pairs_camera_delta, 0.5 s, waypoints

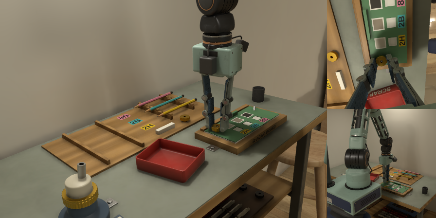R 128 27 804, 6 92 38, 79 19 -58, 26. Base. Camera 396, -6 -92 -39

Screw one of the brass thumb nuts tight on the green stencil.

position x=+0 y=-1 z=+0 rotation rx=+1.5 ry=+22.2 rz=+9.0 grip=-11 | base forward=+0 left=+0 turn_left=+0.0
